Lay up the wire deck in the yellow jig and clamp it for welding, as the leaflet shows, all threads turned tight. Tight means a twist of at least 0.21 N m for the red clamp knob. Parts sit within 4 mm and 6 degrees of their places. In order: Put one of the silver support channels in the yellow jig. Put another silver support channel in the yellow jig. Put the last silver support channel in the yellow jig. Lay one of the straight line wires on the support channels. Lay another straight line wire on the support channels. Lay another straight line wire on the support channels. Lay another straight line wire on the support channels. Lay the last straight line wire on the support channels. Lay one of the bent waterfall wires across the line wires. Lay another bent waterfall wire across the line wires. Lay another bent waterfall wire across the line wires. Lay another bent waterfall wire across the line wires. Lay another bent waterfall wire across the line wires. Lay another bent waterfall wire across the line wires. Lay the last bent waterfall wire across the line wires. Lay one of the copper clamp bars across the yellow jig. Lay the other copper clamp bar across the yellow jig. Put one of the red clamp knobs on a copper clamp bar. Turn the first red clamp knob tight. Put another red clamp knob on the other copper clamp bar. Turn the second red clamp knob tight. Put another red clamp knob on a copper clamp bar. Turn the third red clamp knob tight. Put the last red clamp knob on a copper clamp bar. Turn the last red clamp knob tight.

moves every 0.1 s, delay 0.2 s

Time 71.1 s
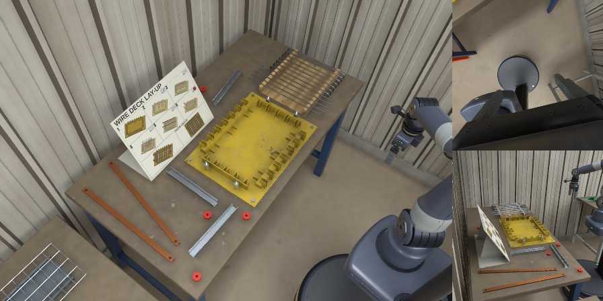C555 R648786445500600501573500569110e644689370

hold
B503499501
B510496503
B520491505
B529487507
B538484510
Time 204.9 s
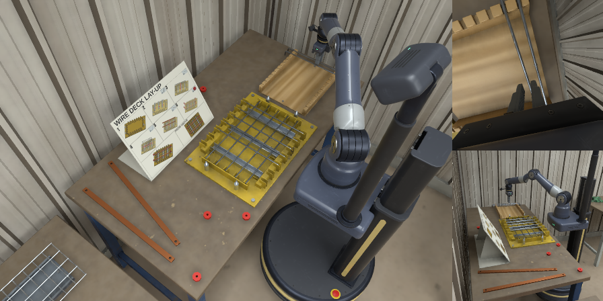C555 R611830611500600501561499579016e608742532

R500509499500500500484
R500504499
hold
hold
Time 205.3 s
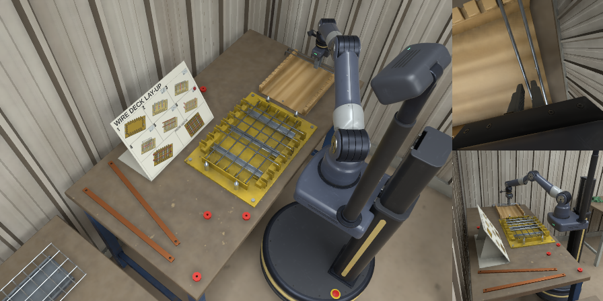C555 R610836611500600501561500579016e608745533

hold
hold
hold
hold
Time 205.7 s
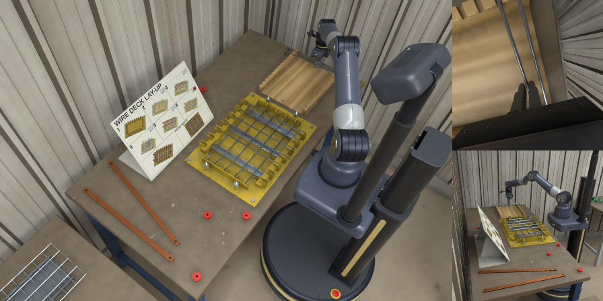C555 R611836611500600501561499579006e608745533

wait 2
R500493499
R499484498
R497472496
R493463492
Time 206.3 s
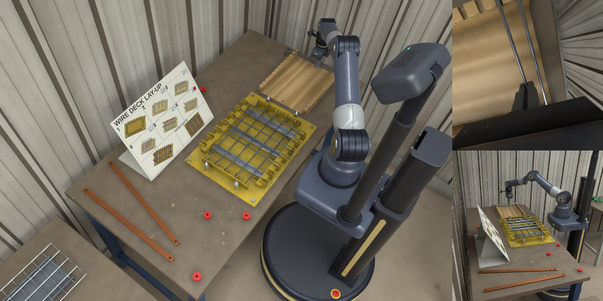C555 R611834611500600501561500579005e608745533

R484463482
R474470472
R465481463
R458491455
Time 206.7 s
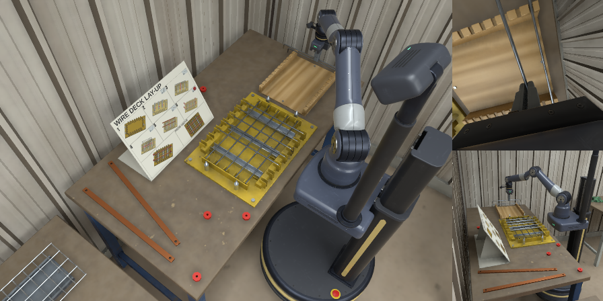C555 R605820606500600501561499579005e606734528

R456497451
R456498450
R457499449
R458499448
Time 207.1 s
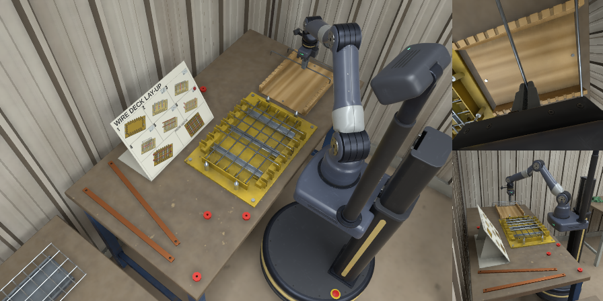C555 R586817587500600501561499579005e597718515

R460499448
R461499448
R462499447
R462499446
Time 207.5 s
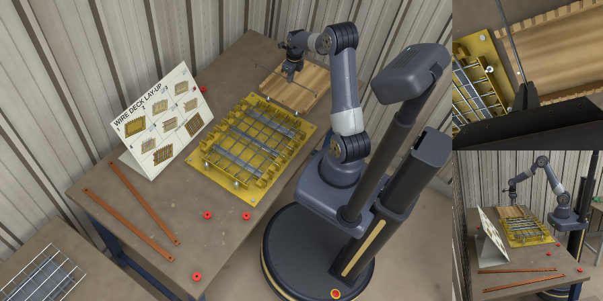C555 R567817564500600501561499579005e589708502

R463499445
R465500445
R466499444
R466499443
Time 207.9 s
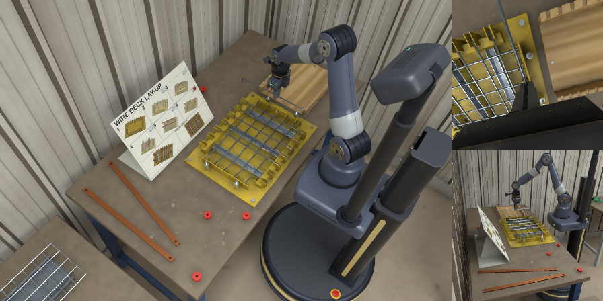C555 R550817541500600501561499579005e582702489

R468499443
R470499443
R470499442
R470500440
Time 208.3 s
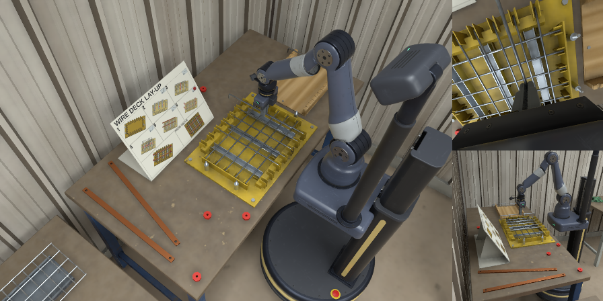C555 R535817516500600501561499579005e577698477

R472500441
R474501442
R478505451
R482510461
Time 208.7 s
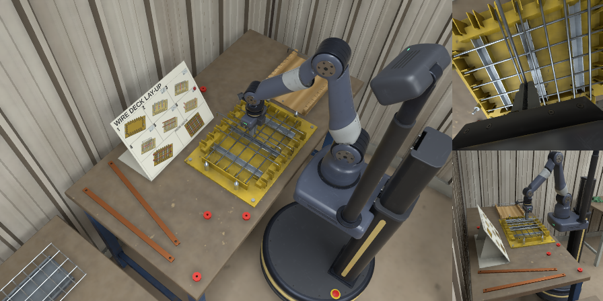C555 R522818490500600501561500579005e573697466

R489513478
R495515490
R499510498
hold
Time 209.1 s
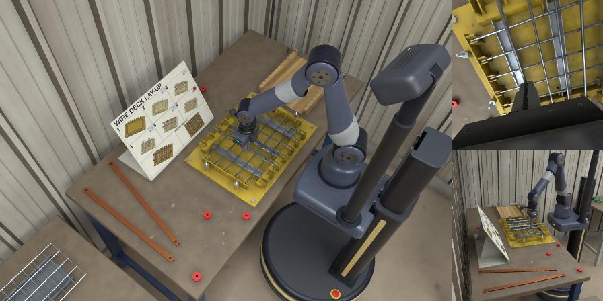C555 R515823476499600500561500579005e567699460

R501499501
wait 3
R501499501
R502500501
R502500501
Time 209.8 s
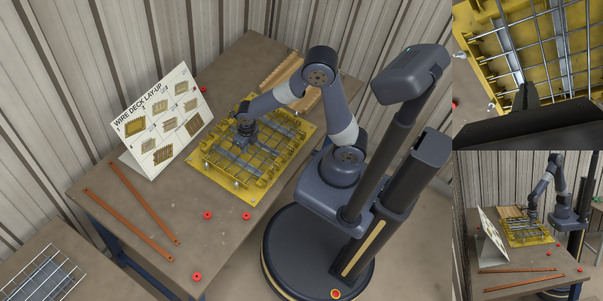C555 R515824475499600500561501579005e565700461

hold
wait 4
R500503501
R500506501
R500509501
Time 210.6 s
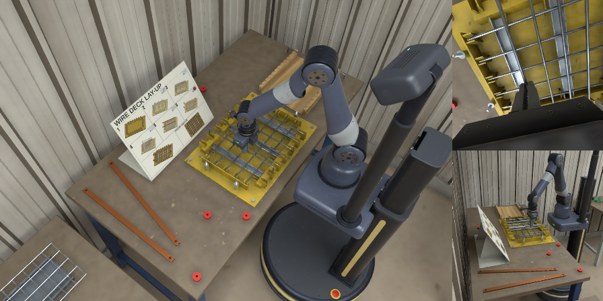C555 R515825476499600500561501579005e565700461

R501510500
R501511500
R501511500
R501511500
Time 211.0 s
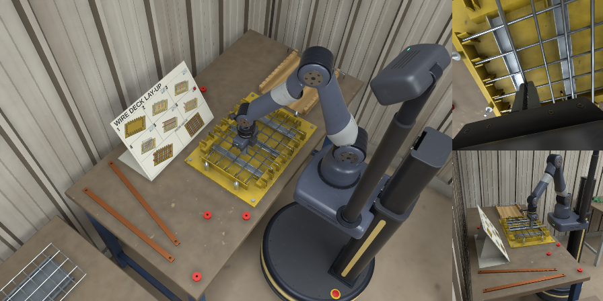C555 R515828476499600500561500579005e562701462

R500510500
R501510500
R501510500
R501506501
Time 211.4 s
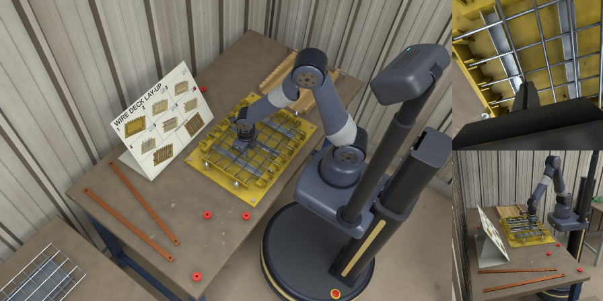C555 R515834476499600500561501579005e558704463

hold
hold
R501500500
R501500500500500500511
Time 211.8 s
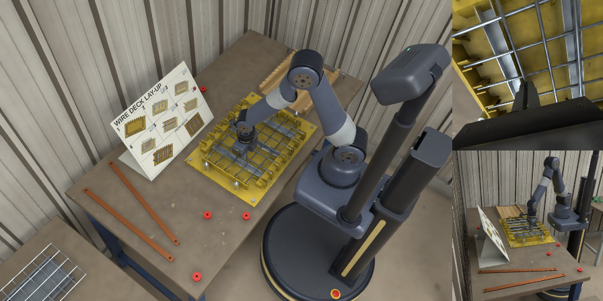C555 R515836476499600500561501579005e556705464

hold
hold
hold
R501498500
R501494500
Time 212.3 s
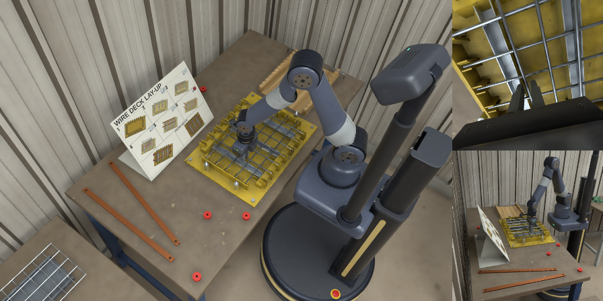C555 R515837476499600500561500579016e556706464

R501488501
R502481503
R505476507
R514476518
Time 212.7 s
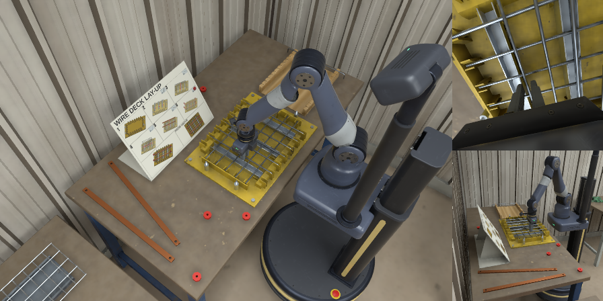C555 R515834476499600500561500579016e558704463

R523479531
R530485543
R534490550
R536495552
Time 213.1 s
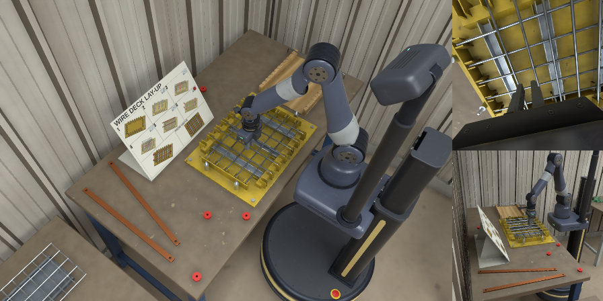C555 R520824484499600500561501579016e568699464

R537498553
R537500553
R536500552
R536500552
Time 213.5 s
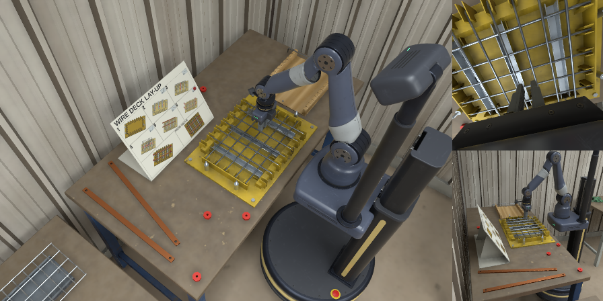C555 R536821506499600499561501579016e577697472

R536500552
R536501553
R537501554
R536500552
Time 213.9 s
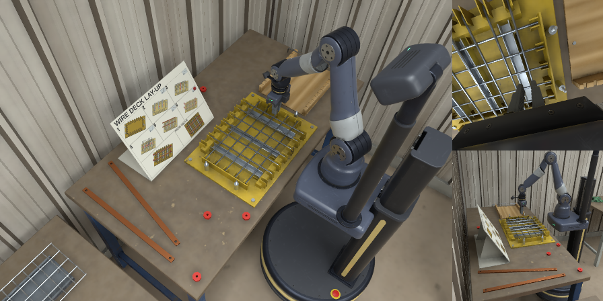C555 R552821528499600500561501579016e583699483

R536500553
R536500553
R537501554
R536501553
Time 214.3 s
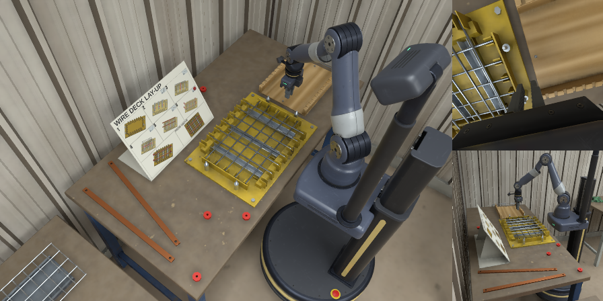C555 R569821551499600500561501579016e589703495

R535500552501500500500
R535500553
R536500553
R536500552
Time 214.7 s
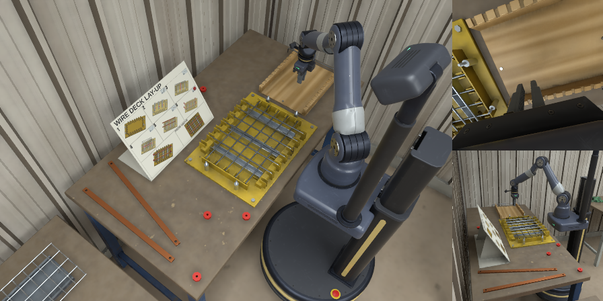C555 R585821574499600500561500579016e596711508

R536500552
R534501550
R533501548
R528501540
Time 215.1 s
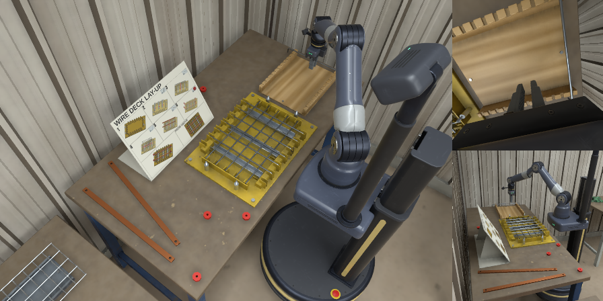C555 R601821597499600500561500579016e603725521

R520502529
R511505517
R505508508
R501505502
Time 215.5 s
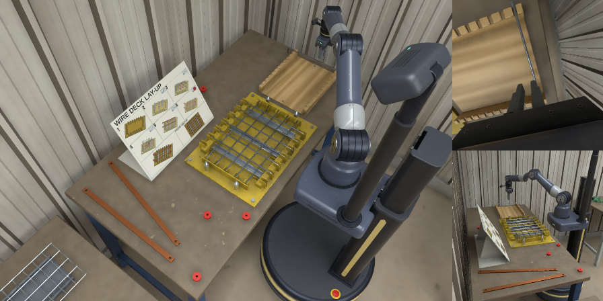C555 R614821614499600500561500579016e609743532

hold
R500499499
hold
hold
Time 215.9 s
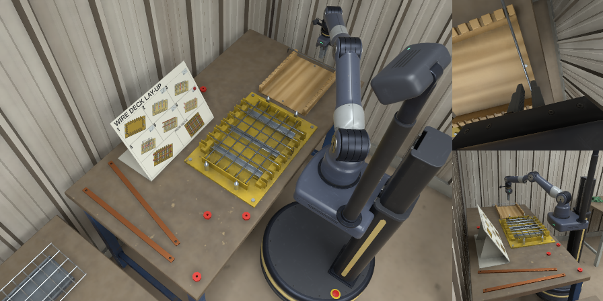C555 R615824616500600501561500579016e610747534

hold
hold
R499498498
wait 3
R500503499
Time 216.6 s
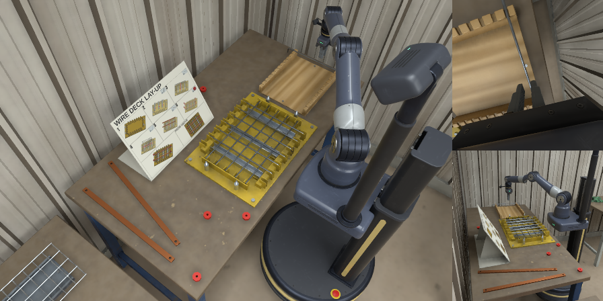C555 R615824616500600501561500579016e610747534

R500508499
R500514499
R499518499
R499518499
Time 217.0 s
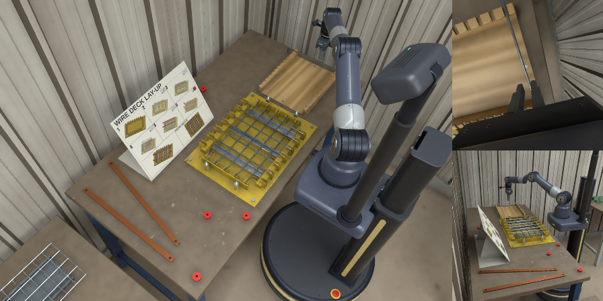C555 R615826616500600501561500579016e610747534

R499516499
R500512499
R500508499501500500484
R500504499
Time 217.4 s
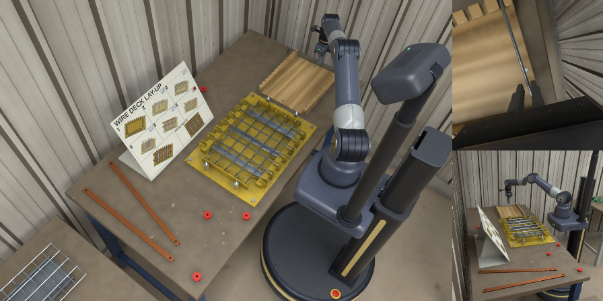C555 R615834616500600501561500579016e610751535

hold
hold
hold
hold
